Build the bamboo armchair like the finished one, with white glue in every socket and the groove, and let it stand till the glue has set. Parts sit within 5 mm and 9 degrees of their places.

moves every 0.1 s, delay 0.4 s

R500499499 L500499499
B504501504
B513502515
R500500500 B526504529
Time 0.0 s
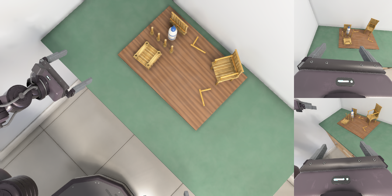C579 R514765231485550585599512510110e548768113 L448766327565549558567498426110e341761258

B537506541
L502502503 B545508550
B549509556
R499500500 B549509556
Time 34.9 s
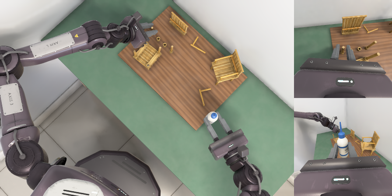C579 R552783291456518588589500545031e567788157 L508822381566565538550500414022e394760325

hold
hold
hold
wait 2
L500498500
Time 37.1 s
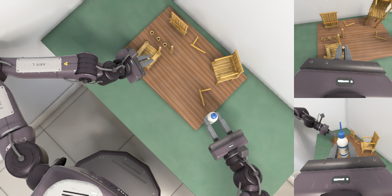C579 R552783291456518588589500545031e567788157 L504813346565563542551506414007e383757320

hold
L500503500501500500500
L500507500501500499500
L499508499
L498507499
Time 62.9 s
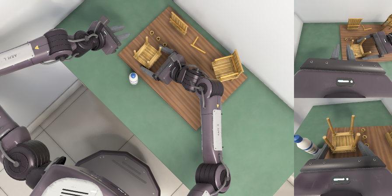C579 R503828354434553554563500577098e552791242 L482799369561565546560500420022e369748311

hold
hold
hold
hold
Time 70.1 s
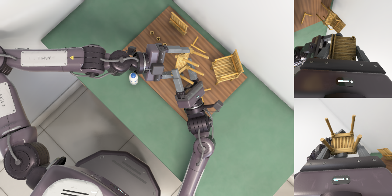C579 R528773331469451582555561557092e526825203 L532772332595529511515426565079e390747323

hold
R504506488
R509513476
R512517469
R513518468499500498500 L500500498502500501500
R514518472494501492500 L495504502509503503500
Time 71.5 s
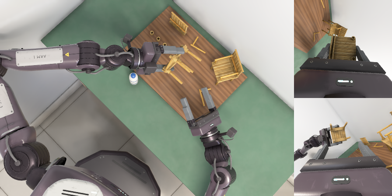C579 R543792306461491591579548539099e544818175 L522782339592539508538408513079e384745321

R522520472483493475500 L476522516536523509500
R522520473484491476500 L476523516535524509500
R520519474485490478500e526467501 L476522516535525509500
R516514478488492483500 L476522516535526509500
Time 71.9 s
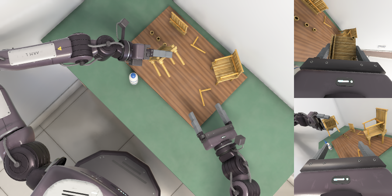C579 R553802295460530587591524534099e560803166 L512792346587549505545426449079e380745319

R510509485491495489500 L478520515532525508500e503493501
R504504492 L482519511525521506500e505493502
R501501497499499498500 L487518508518516504500
L493519504510509502500
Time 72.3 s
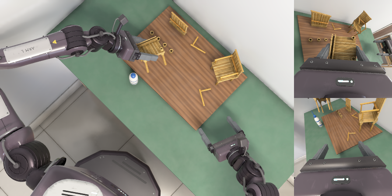C579 R561809285464558573591504542099e571788164 L503801353581558502528465411079e379744318

R499499499500500500500 L497518501
L499512499
hold
hold
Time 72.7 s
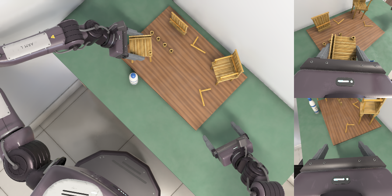C579 R563811282466564568589500545099e573785164 L496810358577564500502499400079e380743318

hold
L499501499501500500500
L499504500
L499505500
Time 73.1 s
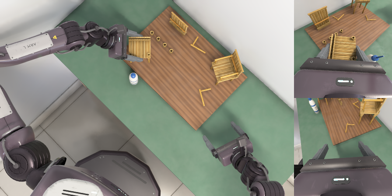C579 R563811282466564568589500545099e573785164 L496814358577564500501500400079e381744319

L500504499
hold
hold
hold
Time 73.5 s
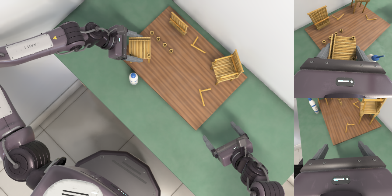C579 R563811282466564568589500545099e573785164 L496816358576564501501500400079e381744319

L499499500500500500519
hold
hold
hold
hold
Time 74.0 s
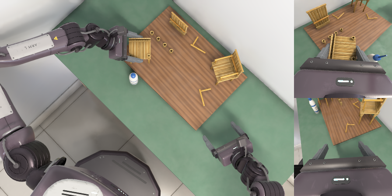C579 R563811282466564568589500545099e573785164 L496817358576564501501500400079e381744319

hold
hold
hold
hold
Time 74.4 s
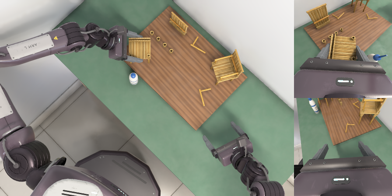C579 R563811282466564568589500545099e573785164 L496817358576564501501500400093e381744319

hold
R489501505502500501460 L491492499
R476503512504499502460 L482485498
R464504519505499503460 L478481498
R456505524507499503500 L479483500
R452506527508499504461e485531518 L484490505500497500500
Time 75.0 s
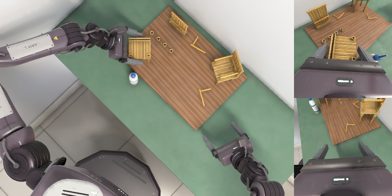C579 R560812284465563569589500545099e573786165 L494814358576564501501501400098e380744318

R450507527508499504500e481533520 L488497511500493500500
R450506527508499504500e480531521 L486499522500488500500
R450506526508499504500e478529520 L482498532500483500500
R450506526508498504500e475527521 L476499537500478500500
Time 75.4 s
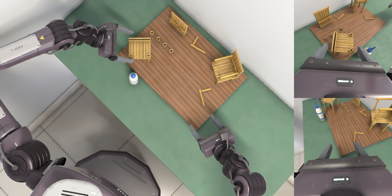C579 R543814294461555574588500547059e568797171 L486809359577564502503501400098e372744313

R451507526508498504500e472526521 L471500537500476500500
R451507526508499505500 L466502528500476500500
R452507526508499505500 L464504518500478500500
R456506525507499504500 L469504509500484500500
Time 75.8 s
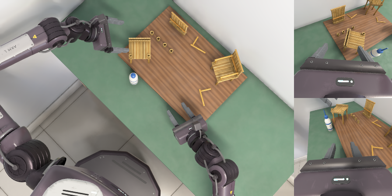C579 R521817306456543579587500549048e558810180 L478809372574564521527500404098e369746311

R462506524506499503500 L479503504500490500500
R474506521 L490501502500495500500
R487506517e486506517
R495504509e491503510
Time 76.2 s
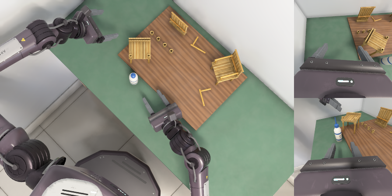C579 R497820320451530582586500551048e546819189 L462811382563564544557500418098e362750304

hold
hold
hold
hold
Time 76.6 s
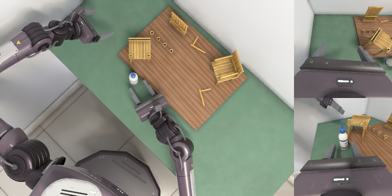C579 R491823326451528583586500551048e539822196 L461811382562564545560499420098e361751303

hold
R502499499
R502500499
hold
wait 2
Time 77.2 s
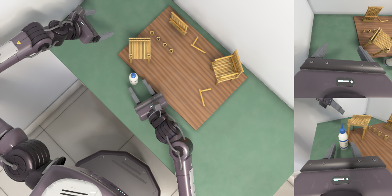C579 R492823326451528583586500551048e540822196 L461811382562564545559499420098e361751303

R495502509
R489505518
R487505521
R489505518
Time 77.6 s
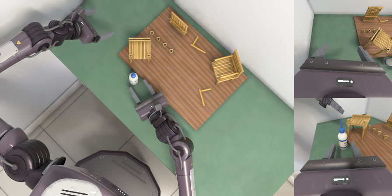C579 R492823326451528583586500551048e540822196 L461811382562564545559499420098e361751303

R493503509
hold
R501499499
hold
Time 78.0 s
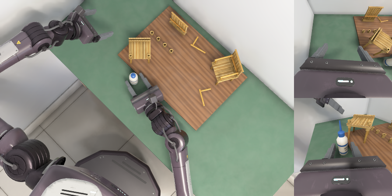C579 R487825335451528583586500551048e536822204 L461811382562564545559499420098e361751303

R500499499501500500479
hold
hold
hold
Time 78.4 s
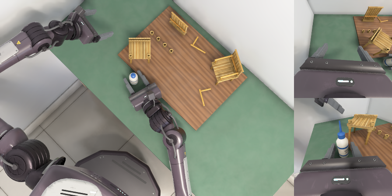C579 R487826336451528583586500551048e536822205 L461811382562564545559499420098e361751303

hold
hold
R500498499
R501489499
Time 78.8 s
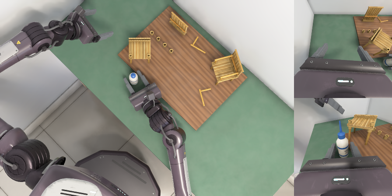C579 R486826336451527583586500551032e536822205 L461811382562564545559499420098e361751303

R501479499499501502500
R502479501496503509500e493501507
R502481504493505518500
R504480507488508528500
R506477509484510536500
